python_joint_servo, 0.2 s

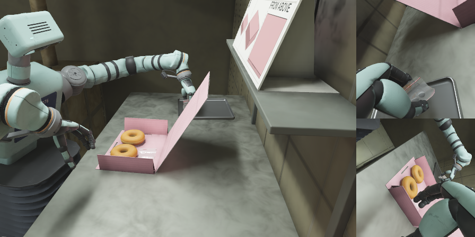R joints 68 84 -17 121 141 -86 -19, 474 -196 969, 33 6 -94, -10 100 3, 68, tips 12 -1 104, 18 80 105, 3 79 105. L joints 70 84 -35 90 125 -79 4, 610 348 894, 0 0 -100, -76 65 0, 6, tips 14 -31 103, 18 -48 105, 3 -49 105. Torso joints 103. Base. Camera 857 -648 1327, -26 87 -43, 96 28 0
right.servo_j([1.194, 1.463, -0.303, 2.111, 2.461, -1.504, -0.328])
right.gripper.move(0.068)
right.move_thumb(0.012, -0.001, 0.104)
right.move_index(0.018, 0.080, 0.105)
right.move_middle(0.003, 0.079, 0.105)
left.servo_j([1.218, 1.473, -0.607, 1.567, 2.178, -1.382, 0.065])
left.gripper.move(0.006)
left.move_thumb(0.014, -0.031, 0.103)
left.move_index(0.018, -0.048, 0.105)
left.move_middle(0.003, -0.049, 0.105)
torso.move(0.103)
base.move(0.000, 0.000, 0.000)

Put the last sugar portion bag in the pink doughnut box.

right.gripper.move(0.067)
right.move_thumb(0.013, -0.001, 0.105)
left.servo_j([1.320, 1.477, -0.613, 1.529, 2.239, -1.494, 0.121])
left.gripper.move(0.000)
left.move_thumb(0.014, -0.037, 0.101)
left.move_index(0.018, -0.043, 0.103)
left.move_middle(0.003, -0.047, 0.104)
